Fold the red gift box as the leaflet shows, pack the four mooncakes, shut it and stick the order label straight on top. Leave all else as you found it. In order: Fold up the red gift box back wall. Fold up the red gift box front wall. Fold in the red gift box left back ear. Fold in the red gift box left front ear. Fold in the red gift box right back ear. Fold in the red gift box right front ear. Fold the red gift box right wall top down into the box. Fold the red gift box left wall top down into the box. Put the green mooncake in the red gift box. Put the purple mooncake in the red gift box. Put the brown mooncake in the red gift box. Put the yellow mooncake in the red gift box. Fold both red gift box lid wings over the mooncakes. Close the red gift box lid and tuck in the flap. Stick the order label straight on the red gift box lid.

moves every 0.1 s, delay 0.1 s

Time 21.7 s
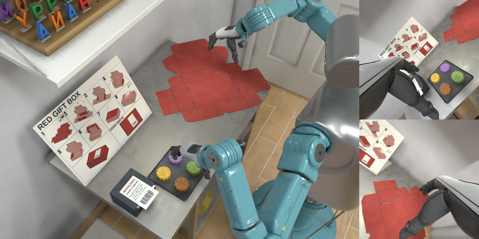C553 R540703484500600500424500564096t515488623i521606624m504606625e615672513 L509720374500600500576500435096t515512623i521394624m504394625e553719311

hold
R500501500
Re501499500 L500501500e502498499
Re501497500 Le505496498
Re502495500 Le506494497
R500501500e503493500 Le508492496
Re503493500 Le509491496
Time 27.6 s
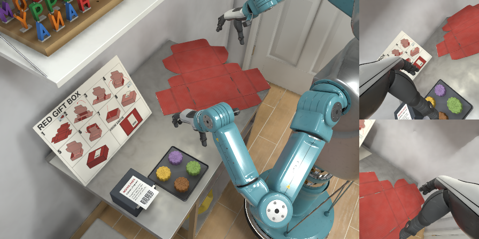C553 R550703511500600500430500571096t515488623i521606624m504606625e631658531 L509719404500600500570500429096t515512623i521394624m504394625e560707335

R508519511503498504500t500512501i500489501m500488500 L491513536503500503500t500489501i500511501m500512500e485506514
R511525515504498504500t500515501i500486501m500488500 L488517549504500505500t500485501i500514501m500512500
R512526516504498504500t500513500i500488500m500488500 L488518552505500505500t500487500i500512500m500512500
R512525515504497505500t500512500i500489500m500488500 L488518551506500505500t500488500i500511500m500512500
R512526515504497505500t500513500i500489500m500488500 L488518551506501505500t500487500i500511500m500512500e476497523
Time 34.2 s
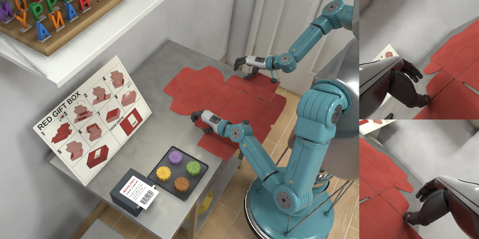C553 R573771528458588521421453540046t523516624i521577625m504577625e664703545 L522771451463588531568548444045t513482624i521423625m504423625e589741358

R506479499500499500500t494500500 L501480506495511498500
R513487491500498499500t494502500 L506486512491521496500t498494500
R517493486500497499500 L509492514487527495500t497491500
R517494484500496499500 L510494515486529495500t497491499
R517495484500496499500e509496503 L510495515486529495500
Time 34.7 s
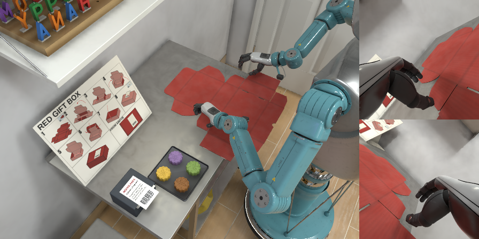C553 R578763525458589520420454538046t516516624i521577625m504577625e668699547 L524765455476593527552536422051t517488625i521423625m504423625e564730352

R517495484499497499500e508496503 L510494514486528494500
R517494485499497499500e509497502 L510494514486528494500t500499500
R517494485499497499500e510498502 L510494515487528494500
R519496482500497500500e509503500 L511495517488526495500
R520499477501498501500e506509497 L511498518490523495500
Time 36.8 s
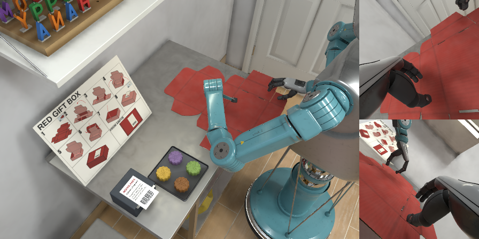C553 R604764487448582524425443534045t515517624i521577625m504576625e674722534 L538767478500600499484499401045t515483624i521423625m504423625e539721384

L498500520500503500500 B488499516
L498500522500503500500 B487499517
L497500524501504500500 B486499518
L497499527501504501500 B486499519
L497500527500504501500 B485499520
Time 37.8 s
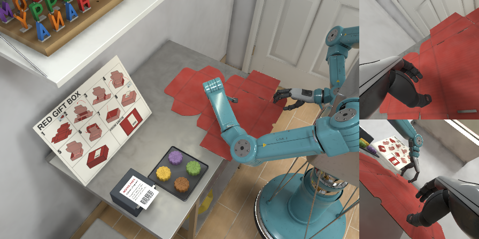C553 R608764472445582517422443524045t515517624i521577625m504576625e671722527 L539767477501600499484499401045t515483624i521423625m504423625e555719387

L497500517500502501500 B490499513
L499499513501502500500 B492499510
L499500510501502500500 B495500507
L499500507 B497500504
hold
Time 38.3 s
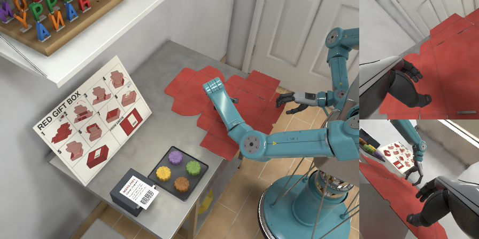C553 R610764467445582514421443521045t515517624i521577625m504576625e670722525 L539766477500600500484500401045t515483624i521423625m504423625e561717389

hold
hold
hold
hold
R500502500
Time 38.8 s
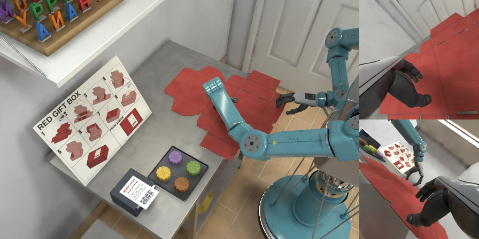C553 R609764467445582514420443520045t515517624i521577625m504576625e670722525 L539767478500600500484500401045t515483624i521423625m504423625e562716390

R500514502500499500500 L501504499499499500500
R499527503500497500500 L501508498499498500500
R496528502e500504497 L501512499499498500500
R493523501e495504495 L501514500
R491513503e495501497 L500513500
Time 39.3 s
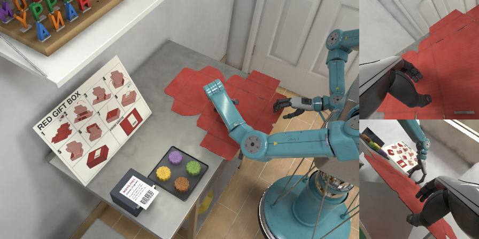C553 R608774467444582513420443518045t515517624i521577625m504576625e671723524 L539770477500600499486499401045t515483624i521423625m504423625e562717390

R490504506500500500500e496497501 L500510500
R489499507 L500508500
R489500507 L500508500
R493500505
hold
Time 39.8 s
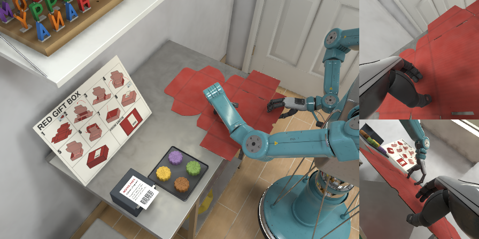C553 R603776470444582513420443518045t515517624i521577625m504576625e669722524 L539774478500600499486499401045t515483624i521424625m504423625e564719391

hold
Lm500500501
R500499500
R500493499 Li500498501
R500484500500500501500
R498471502501500503500e498490508
R495460504501500504500e496485511 Li500497500
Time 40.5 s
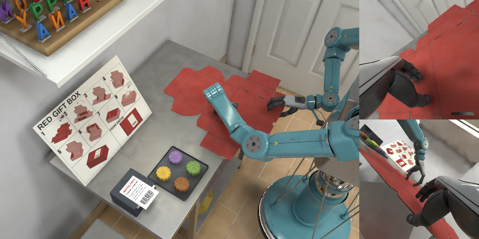C553 R603773470444582513420442518045t515517624i521577625m504576625e669721525 L539774478500600500486500401044t515483624i521425625m504423625e564719391

R490454507501500504500e496482512
R486452510501500505500e496479513 Li500496500
R481452513501500506500e495477513
R477454515502500506500e495476512
R474457517502500506500e495474512
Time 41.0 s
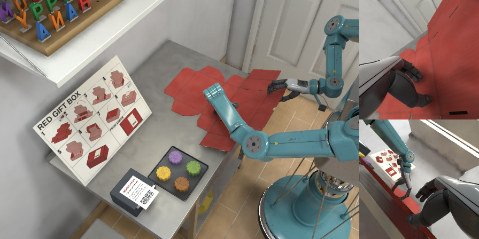C553 R597749474437576514426435517046t515516624i521577625m504576625e667711532 L539774478500600500486500401045t515483624i521423625m504423625e564719391

R472461519501500506500t499502500e495474511
R470467520501500506500e497476510
R471473519501500505500e497479507
R481484513
R493494505
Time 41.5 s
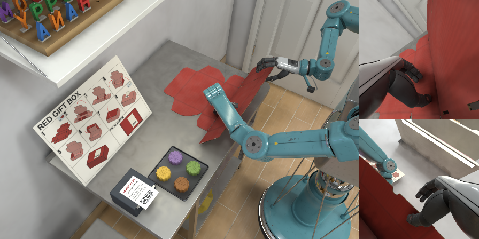C553 R581728485429569516433427515045t515517625i521577625m504576625e664697538 L539774478500600500486500401045t515483624i521423625m504423625e564719391

R499499501500500501500 Lm499499500
R502503499
R515516490500500498500
R528530481499500494500e502522492 Li500498501
R532539478499500493500t500501499e503527489 Lm500500501
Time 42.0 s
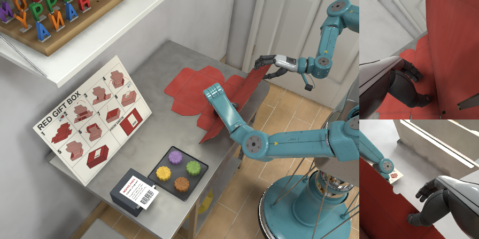C553 R583730484429569516433428515045t515517625i521577625m504576625e665699537 L539774478500600500486500401045t515483624i521423625m504423625e564719391

R530542479499500494500e504528488
R527545482498500494500e505527487
R523547484498500494500t500499500e505525487
R518548488499500494500e505523486
R514544491499500495500e504519488 Lm501500500
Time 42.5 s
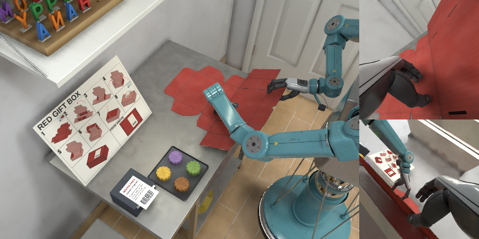C553 R599753473438577514425436517044t515518624i521577625m504576625e667713531 L539774478500600500486500401045t515483624i521423626m504423626e564719391

R508527494
R502509498
Li500497500
hold
hold
hold
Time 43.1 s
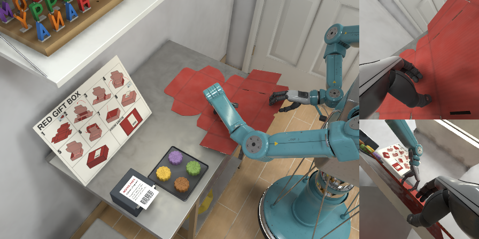C553 R603765470441580514422440518045t515517624i521577625m504576625e668719527 L539774478500600500486500401045t515483624i521423626m504423625e564719390

hold
R499500501
hold
Lm499500500
Li499498500
hold
Re508504499
Re523511497 Li500498500
R500501500e533516494 Lm500499500
Re535517492
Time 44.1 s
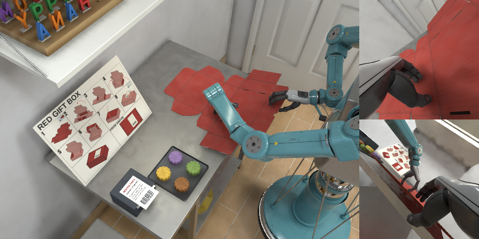C553 R603765471441580514422440518045t515517624i521577625m504576625e673721527 L539774478500600500486500401045t515483624i521423625m504423625e564719391

Re534516490
Re533515487 Lt499500500
Re532515485 Lm501500501
R500500501500500500500e531514483
Re529513481
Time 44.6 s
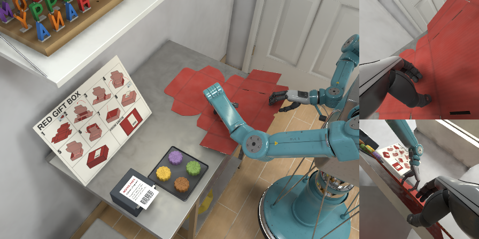C553 R603765470441580514422440518045t515517624i521577625m504576625e690730520 L539774478500600500486500401045t515483624i521423625m504423625e564719391

Re528512478 Lt500501501
Re527512476 Lm500499501
Re526511474
Re525510472
Re523509469 L500506498t500501500i501500501
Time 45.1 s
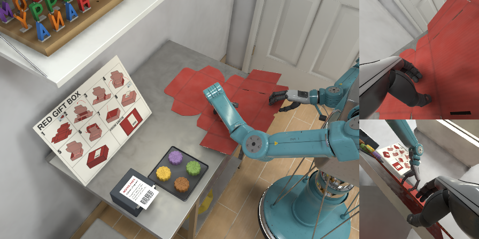C553 R603765471442580514422440518045t515517624i521577625m504576625e705736508 L539774478500600499486499401045t515483625i521422625m504424625e564719391

Re522509467
Re520508464 Li501501500
Re518506462 Li500501500
Re516504461
R503501499e515502464 L501501497499499500500t500499500i500501500m499500500
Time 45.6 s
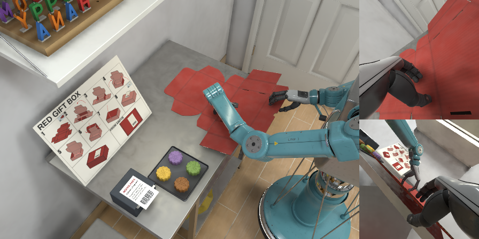C553 R603765471442580513422440518045t515517624i521577625m504576625e718741486 L539774478500600500486500401046t515483625i521422626m505424626e564719391

R514500498499500500500e522494477 L503483493499496497500t500495499i500504499m500502499
R523497498498499500500 L505465488500490494500t501491498i500506499m500504499
R517487503497498500500 L510463480501482490500t500499500i500501500m500501500
R504478509496497499500 L514474473502476485500t500503500
R496476515493498498500 L515481471504474482500
